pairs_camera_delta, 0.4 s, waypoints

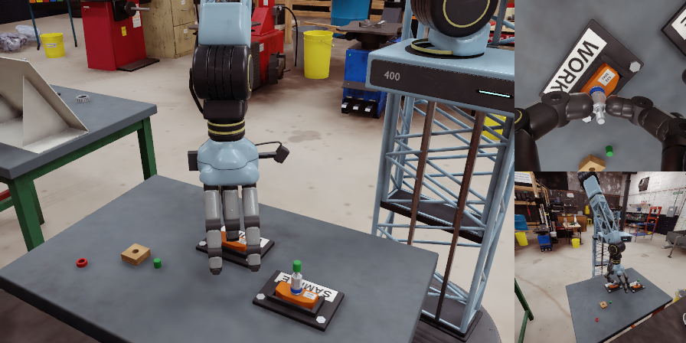R -46 104 801, 2 92 40, 11 39 -91, 9, tips 0 -18 157, 30 96 175, 0 14 159, -30 95 177. Camera 1353, -2 -89 -46

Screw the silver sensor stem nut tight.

position x=-2 y=+0 z=-1 rotation rx=+0.5 ry=+37.3 rz=+19.6 grip=-9 thumb thumb_x=+0 thumb_y=+4 thumb_z=-2 index index_x=+0 index_y=+0 index_z=+0 middle middle_x=+0 middle_y=-6 middle_z=-3 ring ring_x=+0 ring_y=+0 ring_z=+0
